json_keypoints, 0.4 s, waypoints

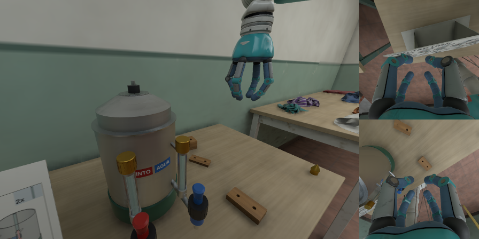R 364 -357 333, -1 1 -100, -99 -15 1, 33, tips 0 -23 123, 23 0 123, 0 23 123, -23 0 123. L 358 354 330, 0 -1 -100, 60 -80 0, 38, tips 0 26 123, 25 0 123, 0 -26 123, -25 0 123. Base. Camera 158 -47 393, 80 -48 -36, -51 -86 0
{"right": {"points": [364.6, -358.1, 452.6, 389.6, -353.6, 332.4, 337.5, -361.3, 332.8], "thumb": [0.0, -23.2, 123.1], "index": [22.9, 0.0, 123.0], "middle": [0.0, 22.9, 123.0], "ring": [-22.9, 0.0, 122.9]}, "left": {"points": [358.8, 355.4, 450.1, 375.9, 331.2, 330.2, 340.6, 377.7, 330.0], "thumb": [0.0, 25.8, 123.0], "index": [25.3, 0.0, 123.0], "middle": [0.0, -26.0, 123.0], "ring": [-25.3, 0.0, 122.9]}, "base": [0.0, 0.0, 0.000]}

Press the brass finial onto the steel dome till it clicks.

{"right": {"points": [363.2, -358.1, 453.0, 388.2, -353.6, 332.8, 336.2, -361.2, 333.2], "thumb": [0.0, -23.7, 123.3], "index": [22.6, 0.0, 123.0], "middle": [0.0, 22.8, 123.1], "ring": [-23.0, 0.0, 122.8]}, "left": {"points": [357.3, 355.6, 450.3, 374.7, 331.3, 330.5, 339.3, 378.0, 330.2], "index": [24.8, 0.0, 123.2], "middle": [0.0, -25.5, 123.2], "ring": [-26.0, 0.0, 122.8]}, "base": [-0.2, -0.2, 0.004]}
